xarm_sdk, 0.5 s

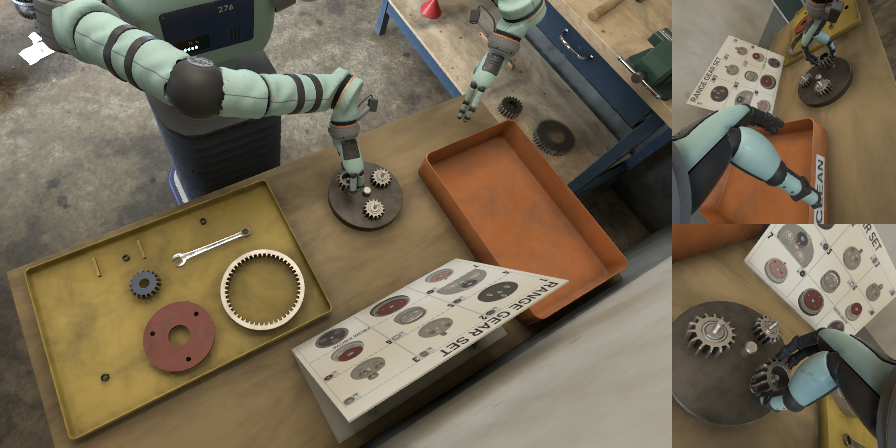R 455 163 65, 0 -1 -100, 98 -20 0, 38, tips 13 12 105, 22 64 106, 4 62 105. L 437 461 177, 0 0 -100, -64 77 0, 81, tips 13 10 103, 18 -89 104, 3 -90 105. Base. Camera 833 -184 890, -32 29 -90, 47 88 12
right.set_servo_cartesian([455.3, 163.4, 65.4, 179.8, 0.8, 78.6])
right.set_gripper_position(405)
right.move_thumb(12.9, 12.2, 104.6)
right.move_index(21.7, 64.4, 105.6)
right.move_middle(4.5, 62.0, 105.2)
left.set_servo_cartesian([437.5, 461.5, 177.0, -179.7, 0.0, -140.1])
left.set_gripper_position(850)
left.move_thumb(12.7, 10.3, 103.3)
left.move_index(17.8, -89.0, 104.3)
left.move_middle(3.4, -89.5, 105.2)
base.move(0.0, 0.0, 0.0)

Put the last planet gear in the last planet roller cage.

right.set_servo_cartesian([454.6, 162.9, 44.0, 179.8, 0.7, 78.6])
right.set_gripper_position(249)
right.move_thumb(13.8, 33.1, 100.6)
right.move_index(19.9, 54.5, 103.8)
right.move_middle(5.2, 51.9, 102.2)
left.set_servo_cartesian([437.1, 461.5, 177.2, -179.7, 0.0, -140.1])
